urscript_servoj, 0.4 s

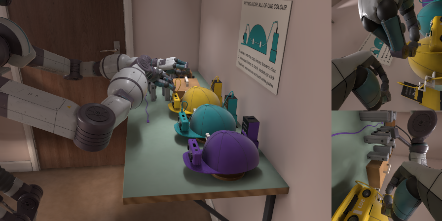R joints 98 12 -75 93 24 -46 -19, 840 260 137, 86 3 -51, -1 100 6, 0, tips 24 44 133, 27 70 136, 9 56 78. L joints 67 55 -34 97 50 -7 -30, 920 353 185, 92 6 -39, -30 73 -61, 0, tips 24 -50 133, 29 -66 135, 9 -55 85. Torso joints 403. Base. Camera 669 -1065 573, 9 92 -39, 100 -9 0
servoj([1.7077, 0.2147, -1.3104, 1.6249, 0.4103, -0.8028, -0.3321]) # right
rq_move(255) # right
set_thumb([0.024, 0.044, 0.133]) # right
set_index([0.027, 0.070, 0.136]) # right
set_middle([0.009, 0.056, 0.078]) # right
servoj([1.1674, 0.9680, -0.6007, 1.6872, 0.8721, -0.1200, -0.5235]) # left
rq_move(255) # left
set_thumb([0.024, -0.050, 0.133]) # left
set_index([0.029, -0.066, 0.135]) # left
set_middle([0.009, -0.055, 0.085]) # left
set_torso([0.403])
set_base([0.000, 0.000, 0.0000])

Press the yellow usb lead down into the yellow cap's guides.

servoj([1.7007, 0.2306, -1.3095, 1.6393, 0.4093, -0.8024, -0.3326]) # right
rq_move(254) # right
set_thumb([0.025, 0.049, 0.131]) # right
set_index([0.028, 0.064, 0.133]) # right
servoj([1.1350, 0.9474, -0.5607, 1.6909, 0.8431, -0.1190, -0.5295]) # left
set_thumb([0.024, -0.052, 0.132]) # left
set_index([0.029, -0.065, 0.135]) # left
